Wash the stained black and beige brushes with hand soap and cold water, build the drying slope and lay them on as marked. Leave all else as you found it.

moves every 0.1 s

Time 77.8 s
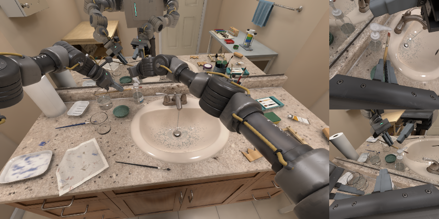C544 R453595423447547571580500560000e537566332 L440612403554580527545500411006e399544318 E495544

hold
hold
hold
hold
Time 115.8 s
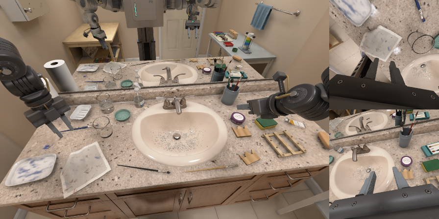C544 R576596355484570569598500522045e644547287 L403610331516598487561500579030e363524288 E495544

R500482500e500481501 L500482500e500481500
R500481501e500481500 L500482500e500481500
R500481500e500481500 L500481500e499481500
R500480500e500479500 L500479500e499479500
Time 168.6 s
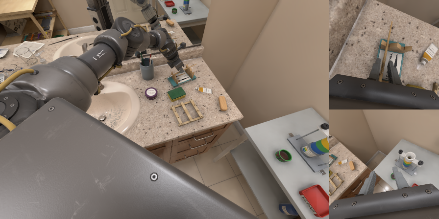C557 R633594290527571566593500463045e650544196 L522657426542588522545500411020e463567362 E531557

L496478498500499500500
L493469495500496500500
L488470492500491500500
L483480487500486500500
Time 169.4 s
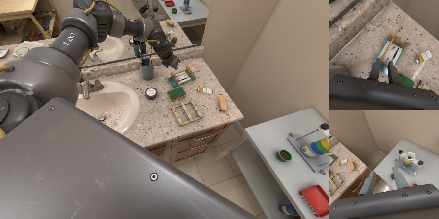C557 R633594290527570566593500463045e650544196 L511645418534588534572500430020e442553365 E531557

L478502483500480500500
L477502482500481500500
L477502482499481500500
L476502482499480500500e492498499
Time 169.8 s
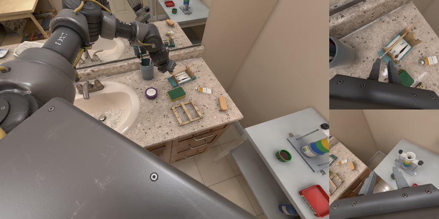C557 R633594291527570566593500463045e650544196 L501646410522588543590499456020e434553365 E531557

L476502481500480500500e493497500
L475502481500480501500
L475502480499480501500
L475502480499480500500
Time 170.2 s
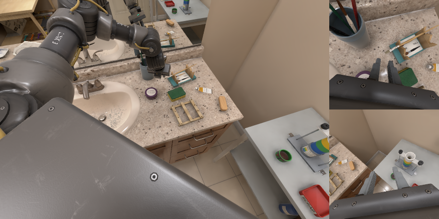C557 R633594290527571566593500463045e650544196 L490646402508588547599500483020e432552365 E531557

L473503479500480500500
L473503478500480500500
L473502477500480500500
L472502477499480500500
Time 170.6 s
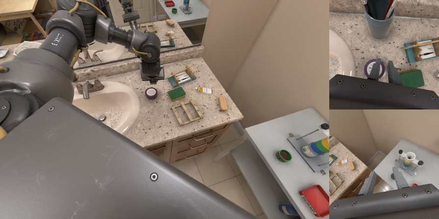C557 R633594290527570566593500463045e650544196 L481647394497588548600499508020e431554365 E531557

L472503477499480501500e504500501
L471503476499480501500e507494502
L470503474500480500500e511488501
L469503474500480500500e511486501
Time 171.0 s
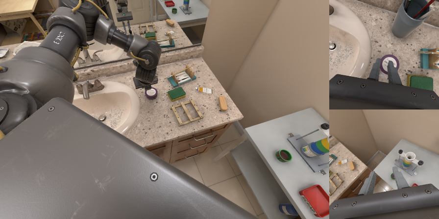C557 R633594290527571566593500463045e650544196 L468648382483588545593499538020e432552365 E531557

Re500499499 L468502473500480500500e510488501
Re500499500 L468502472499480501500e508490501
L466503470499479501500e505496501
L466503470499479500500e502495501
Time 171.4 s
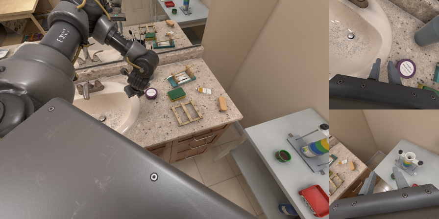C557 R633594290527571566593500463045e650544196 L454650371471588538578499562020e435548365 E531557

L464504468499480500500e499496500
L464502467500480500500e496499500
L462503465500480500500e489505500
L460503463499480500500
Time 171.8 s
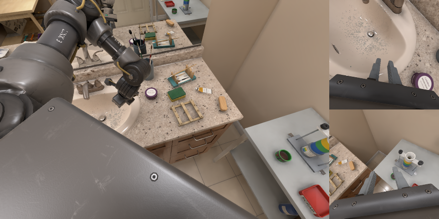C557 R633594290527571566593500463045e650544196 L439651357462588528558499582020e433548365 E531557

L458503462499480500500
L457503461500480500500
L456504460500482501500
L457504460499483501500e472511493
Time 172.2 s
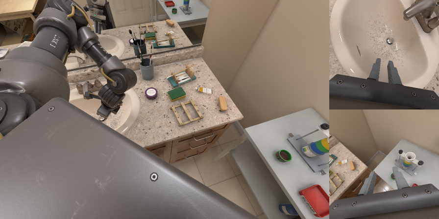C557 R633594290527570566593500463045e650544196 L422652341456588517534499594020e422552363 E531557

L457504460499484500500e466510490
L457503460500485500500e461513487
L457503460500487500500e455514483
L456503460500488500500e450514477
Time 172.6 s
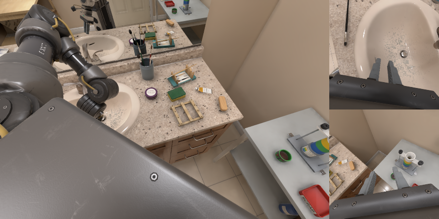C557 R633594291527570566593500463045e650544195 L404654324454588507514499599020e407558358 E531557

L457504460500490500500e446513472
L457504459500491500500e442511465
L457503461500492500500e440503457
L457503460500493500500e436498446
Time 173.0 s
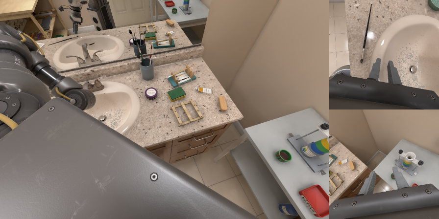C557 R633594290527571566593500463045e650544195 L386655308453588501501499600020e384561343 E531557

L458504460499494500500e435490435
L458504460499496500500
L460502465500497500500e451467431
L469501473501498500500e467467445
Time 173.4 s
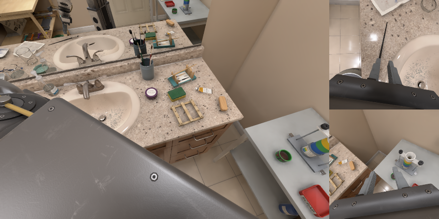C557 R633594291527570566593500463045e650544196 L372657294453588498496500600020e361554317 E531557

L480499485e481474465
L493500495
L499500500
hold
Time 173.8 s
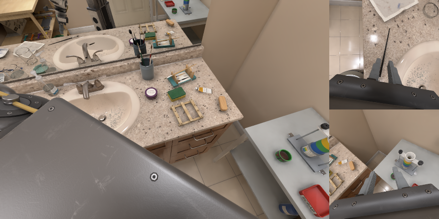C557 R633594290527571566593500463045e650544196 L366656290453588498495500600020e356547307 E531557

hold
L499506499500500500510
L497512499e505505512
L495520501e508509517
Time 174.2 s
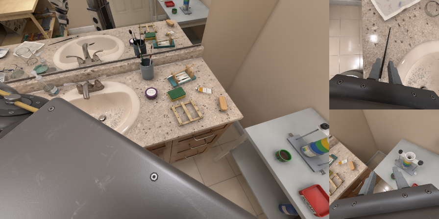C557 R633594291527570566593500463045e650544196 L366659290453588498495499600020e357548310 E531557

L494524502e509513518
L495523501e508515516
L496519500
L498513499
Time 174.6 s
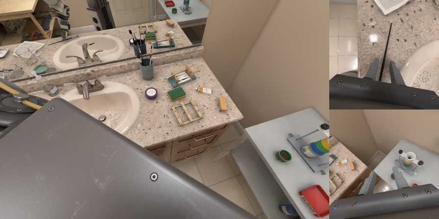C557 R633594290527571566593500463045e650544195 L364669290453588498495500600030e360554316 E531557

L499509499
hold
hold
L500500500
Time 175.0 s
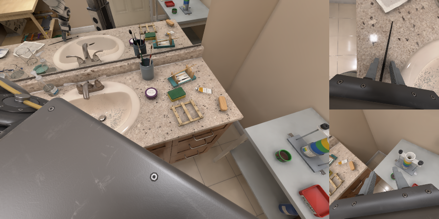C557 R633594290527571566593500463045e650544196 L363670290453588498495500600030e361556318 E531557

hold
hold
L500500500500500500470
hold
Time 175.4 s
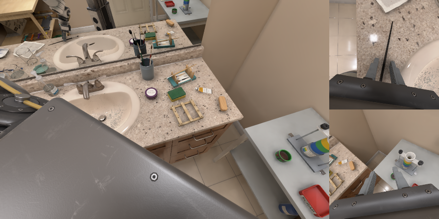C557 R633594291527570566593500463045e650544196 L363670290453588498495500600030e361556318 E531557

hold
hold
hold
hold
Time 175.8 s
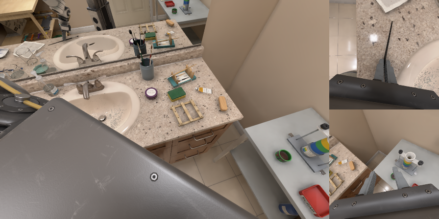C557 R633594290527570566593500463045e650544196 L363670290453588498495500600005e361556318 E531557

hold
hold
hold
hold
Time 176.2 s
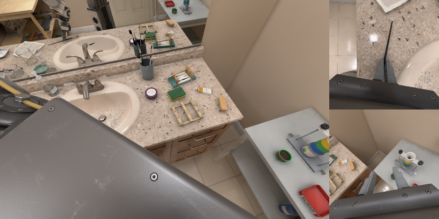C557 R633594290527570566593500463045e650544196 L364670290453588498495500600005e361556318 E531557

L500496500
L500489500
L500478501500502500500
Re500500501 L499466504500505500500e489467481
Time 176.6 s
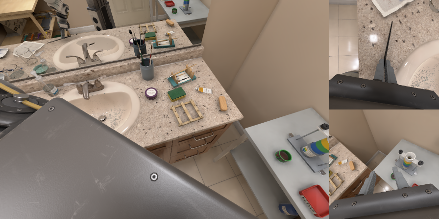C557 R633594290527571566593500463045e650544195 L364664290453588499497500600005e359552314 E531557

L498461508501509501500
L497463513501514501500
L498468517501518501500
L497471518501520501500
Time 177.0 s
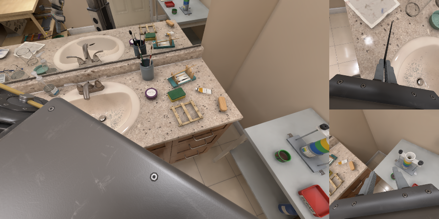C557 R633595291527570566593500463045e650545196 L362652295453588507514499599005e355536303 E531557

L498473519501520501500
L498474519502520501500
L499474518502520501500
L500475517502521501500e499487425
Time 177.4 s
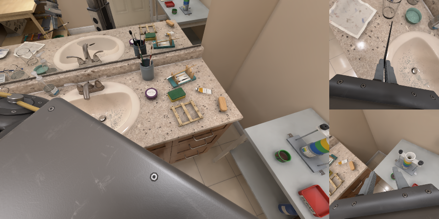C557 R633595290527571566593500463045e650545196 L362640303456587524544498590005e352525279 E531557

Re500498500 L501476517502520501500e503492431
L502477517502520501500e506495439
L502477517502520502500e507496448
L503479517503520502500e508498455
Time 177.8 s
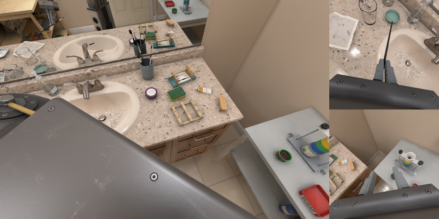C557 R633594291527570566593500463045e650544196 L362629310463585538568497574005e354521255 E531557

L504480516503520501500e509495464
L506482515503520501500e509489478
L508483514503520501500e509485489
L509484515504520502500e508483496
